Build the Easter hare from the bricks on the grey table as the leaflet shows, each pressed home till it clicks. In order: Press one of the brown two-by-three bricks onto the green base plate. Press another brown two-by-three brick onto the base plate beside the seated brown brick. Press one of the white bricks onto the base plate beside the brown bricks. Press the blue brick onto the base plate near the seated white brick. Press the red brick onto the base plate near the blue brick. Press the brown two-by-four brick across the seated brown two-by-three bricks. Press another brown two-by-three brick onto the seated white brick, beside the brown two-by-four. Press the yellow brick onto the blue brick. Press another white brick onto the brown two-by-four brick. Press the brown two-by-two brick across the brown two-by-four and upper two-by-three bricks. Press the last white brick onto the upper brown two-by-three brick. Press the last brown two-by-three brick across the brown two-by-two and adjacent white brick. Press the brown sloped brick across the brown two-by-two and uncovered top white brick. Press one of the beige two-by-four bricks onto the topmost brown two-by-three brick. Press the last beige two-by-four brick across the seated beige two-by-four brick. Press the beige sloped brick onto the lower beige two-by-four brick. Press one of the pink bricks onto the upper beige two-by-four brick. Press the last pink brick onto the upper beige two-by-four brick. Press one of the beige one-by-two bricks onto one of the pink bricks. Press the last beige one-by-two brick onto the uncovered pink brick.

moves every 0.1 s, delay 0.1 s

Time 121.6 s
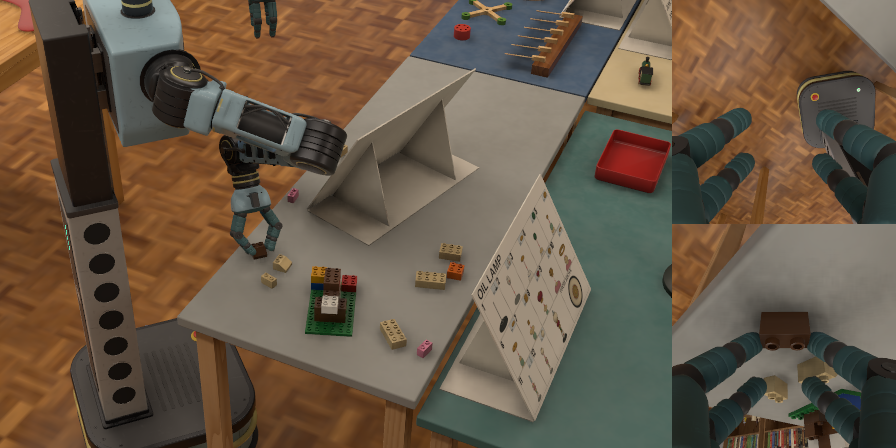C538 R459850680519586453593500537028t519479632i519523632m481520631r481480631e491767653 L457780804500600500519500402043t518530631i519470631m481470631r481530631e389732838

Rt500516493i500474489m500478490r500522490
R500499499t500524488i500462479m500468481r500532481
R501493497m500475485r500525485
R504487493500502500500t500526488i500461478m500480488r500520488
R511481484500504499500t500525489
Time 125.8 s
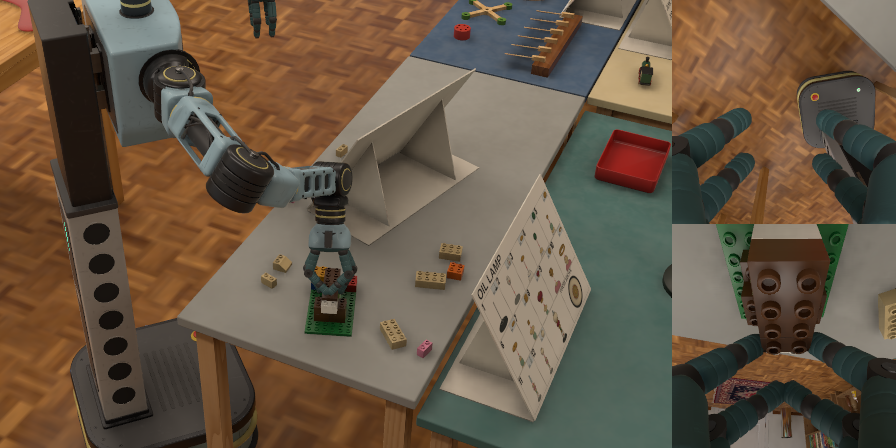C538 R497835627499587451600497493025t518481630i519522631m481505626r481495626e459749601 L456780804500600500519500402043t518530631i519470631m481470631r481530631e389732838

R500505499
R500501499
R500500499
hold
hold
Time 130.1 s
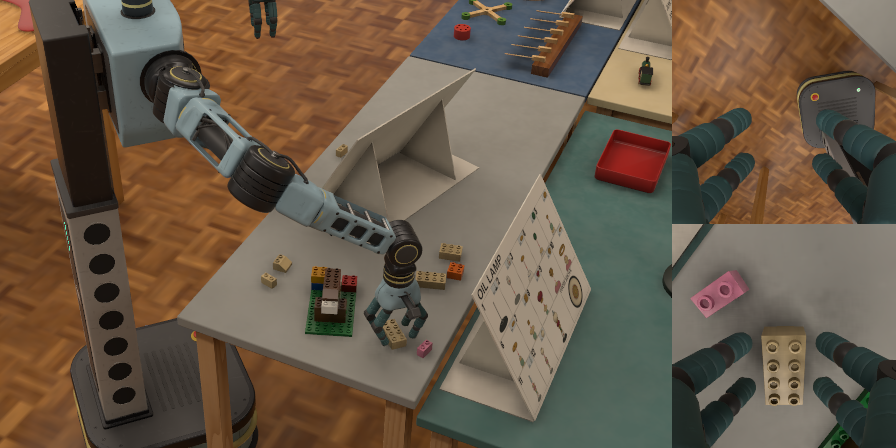C538 R530851615500600500406500465039t519473631i519528631m481528631r481472631e467753606 L457780804500600501519501402043t518530631i519470631m481470631r481530631e389732838

Rt500501500i500498500m500499500r500501500
Rt500510496i500484494m500486495r500514495
Rt500520491i500470486m500472487r500528487
R498497502t500526487i500462478m500464480r500537479
R495489504500501500500
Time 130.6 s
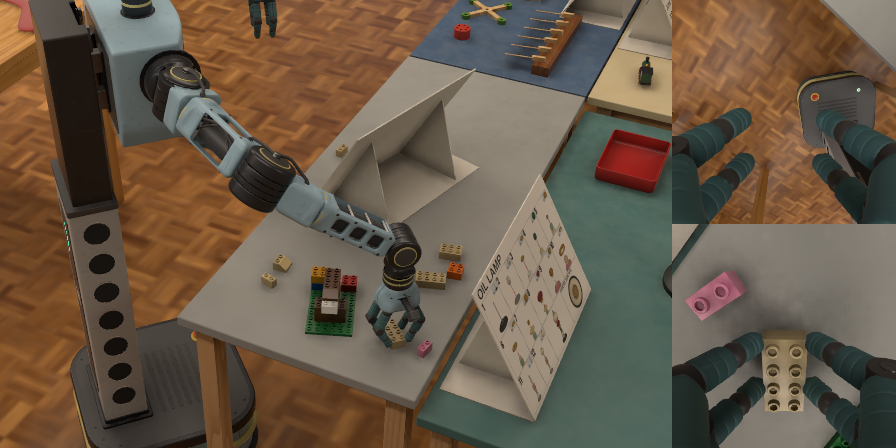C538 R530852615500600500406500465026t519480631i519522632m481521631r481479631e467753606 L457780804500600500519500402043t518530631i519470631m481470631r481530631e389732838

R488479509500505500500r500536480
R477470517500510500500r500535481
R465464528500515501500
R454460536500518501500
R448459541500519501500
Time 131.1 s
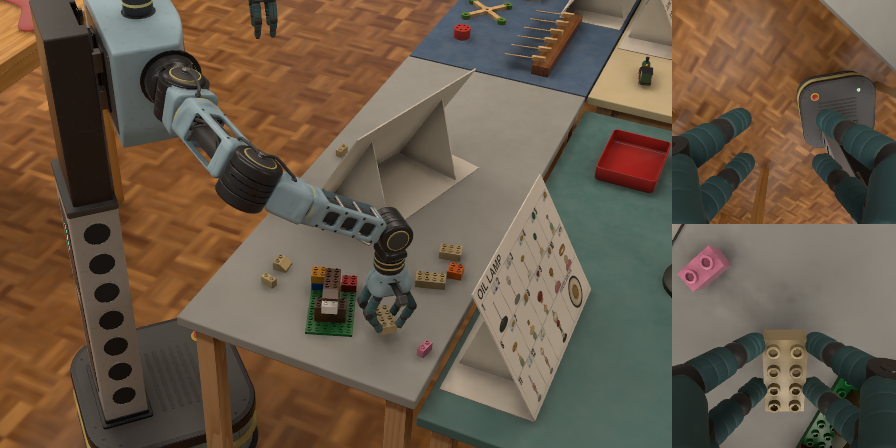C538 R524844619500600500403500474025t519481630i519521631m481521631r481480631e460750601 L457780804500600501519501402043t518530631i519470631m481470631r481530631e389732838

R447460542500520501500e462494485
R450466540501519502500e469497490
R456474535501518502500e477499493
R466485526501514502500e486500497
R478498517e495501499
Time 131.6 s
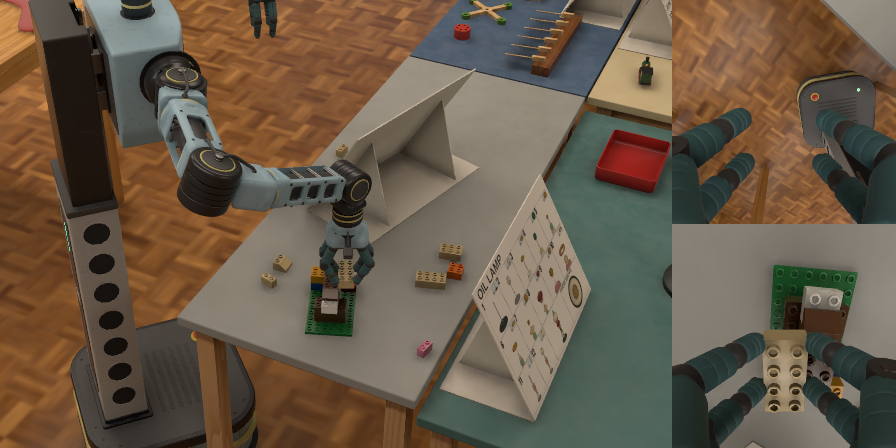C538 R504829636500600500400500501025t519481630i519521631m481521631r481480631e445747595 L457780804500600500519500402043t518530631i519470631m481470631r481530631e389732838

R488505509
hold
R497503501
hold
hold
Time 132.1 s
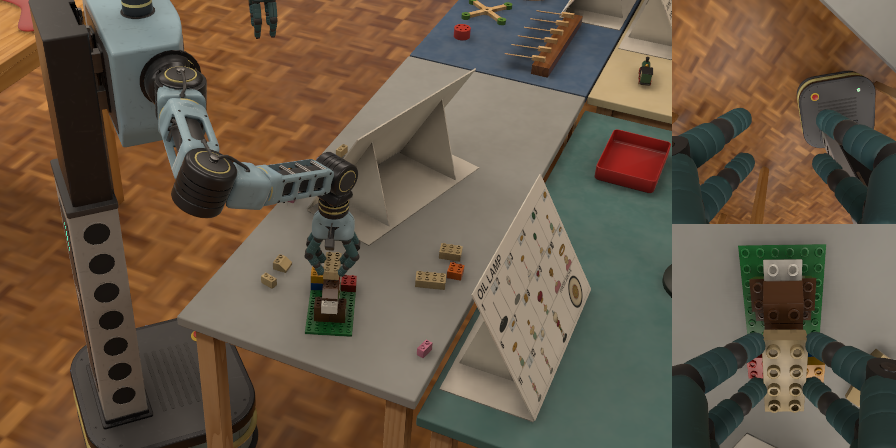C538 R499829640499600500400499508025t519481630i519521631m481521631r481480631e444747595 L457780804500600500519501402043t518530631i519470631m481470631r481530631e389732838

hold
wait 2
R500500499500499500500
R501500497500498500500
R500502497
R500502497
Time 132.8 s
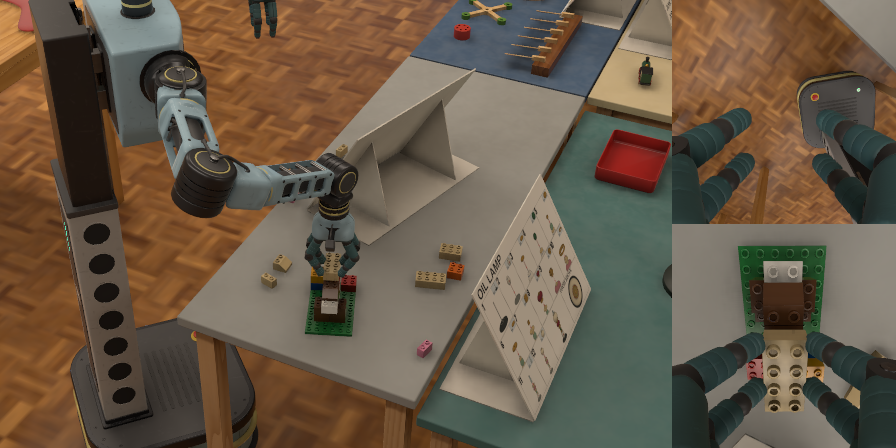C538 R499829640498600500400498507025t519481630i519521631m481521631r481480631e444747595 L457780804500600500519501402043t518530631i519470631m481470631r481530631e389732838

R500502500
R501501502
R499500503
R497500502
R497500499t500524489m500464480
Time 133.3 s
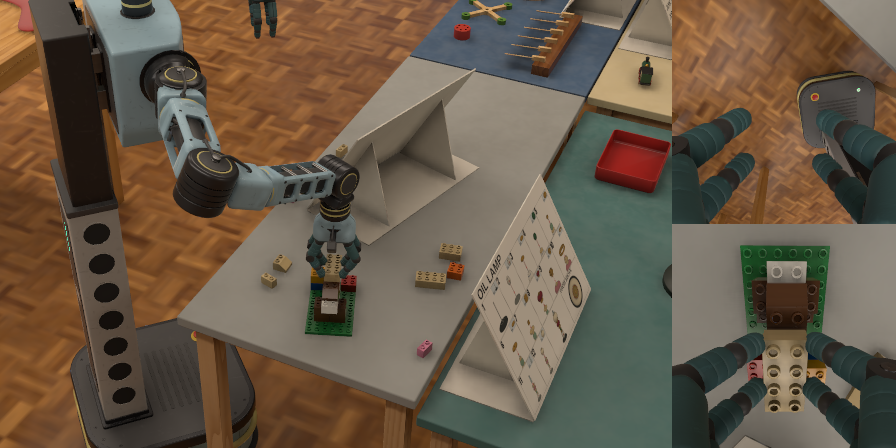C538 R499830640498600500400498506025t519481630i519521631m481521631r481480631e445747595 L457780804500600500519501402043t518530631i519470631m481470631r481530631e389732838

R498500497
R499504498
R500508500
R499512501
R499515501
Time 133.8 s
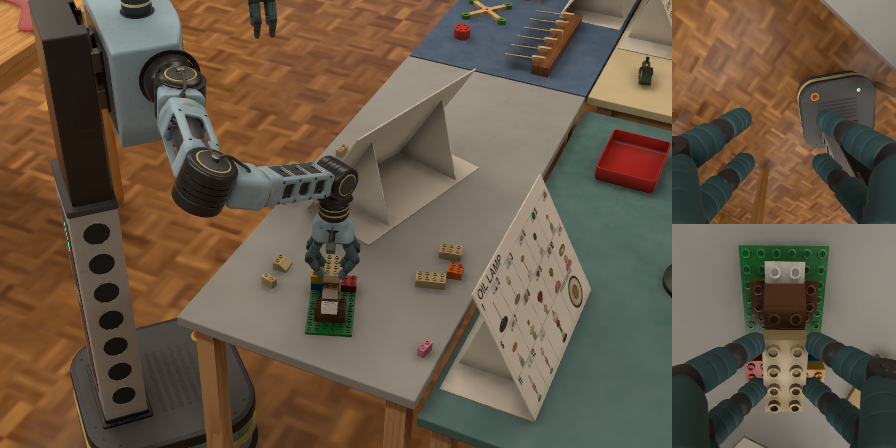C538 R499831639498600500400498506025t519481630i519521631m481521631r481480631e444747595 L456780804500600500519500402043t518530631i519470631m481470631r481530631e389732838

hold
hold
R500506500
R500501500
R500500500
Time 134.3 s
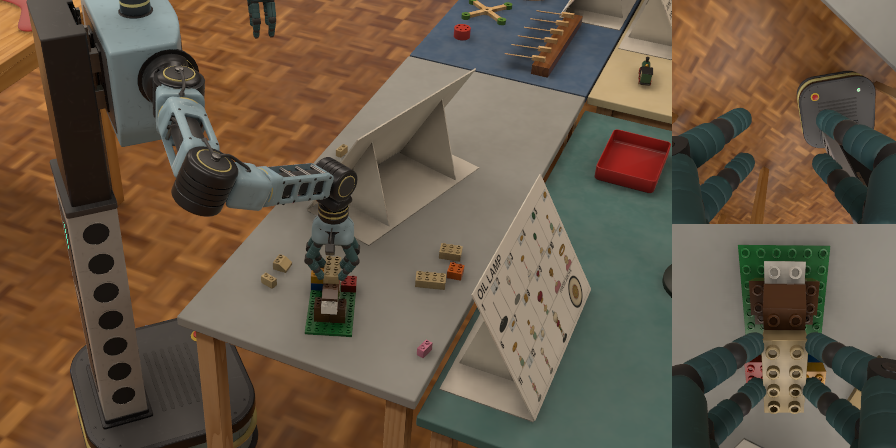C538 R499831639499600500400499506025t519480630i519521631m481521630r481480630e445747595 L456780804500600500519500402043t518530631i519470631m481470631r481530631e389732838

hold
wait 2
R499500501t500513496i500480493m500481493r500519493
R499499501t500501500i500501500m500501500r500501500
Rt500498500i500502500m500502500r500498500
R499497500t500499500i500500499m500500499r500499500
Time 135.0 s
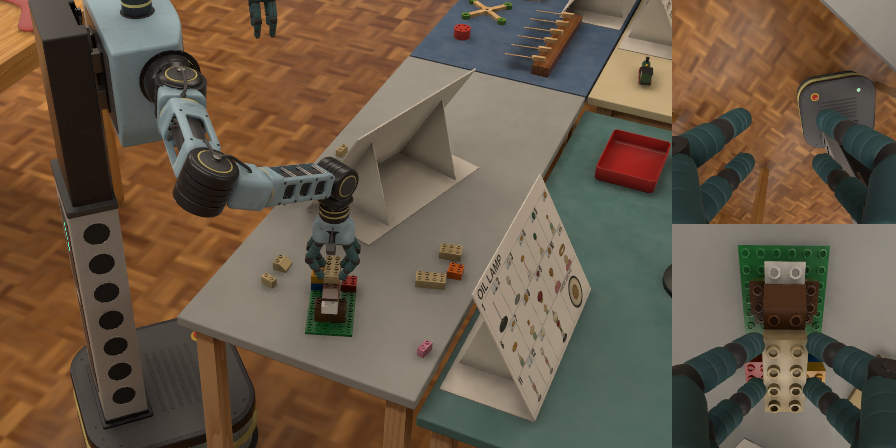C538 R499831640498600500400498506027t519480630i519523631m481522631r481479631e445747595 L457780804500600500519501402043t518530631i519470631m481470631r481530631e389732838

R499490500t500498500i500501500m500501500r500498500
R500483500t500496500i500503500m500503500r500496500
R506480501500505500500t500492500i500506500m500507500r500493500
R515483503500512500500m500506500
R529493506500527500500
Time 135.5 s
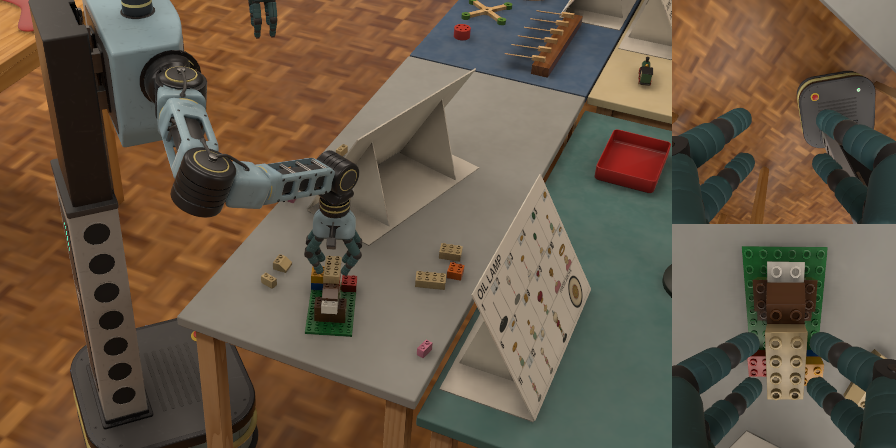C538 R499827640499600500400499507036t519474631i519527631m481526631r481474631e444746595 L457780804500600501519501402043t518530631i519470631m481470631r481530631e389732838

R544502509500541500500
R557511511499552500500
R566516513499558500500
R569519513499560499500
R567519514499561498500e555506540
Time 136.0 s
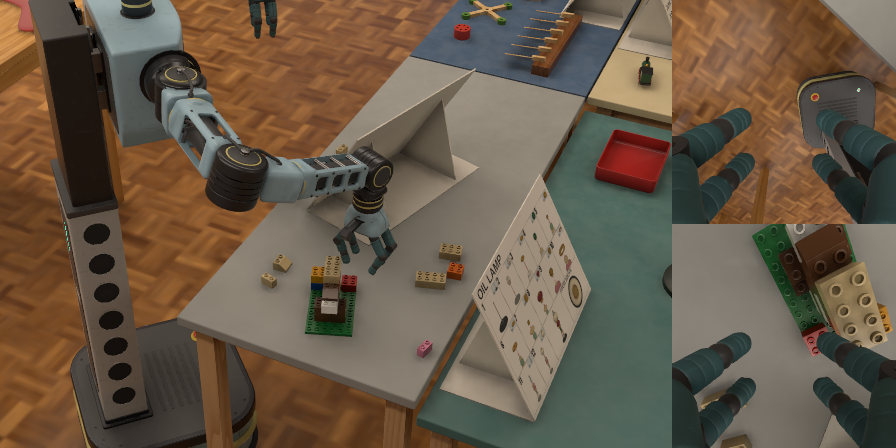C538 R518828643497600500419498559044t519470631i519530631m481530631r481470631e460748601 L457780804500600501519501402043t518530631i519470631m481470631r481530631e389732838

R559517512499561498500
R550513510499559497500
R537509507499549497500
R525507505499537498500
R513504502499522498500
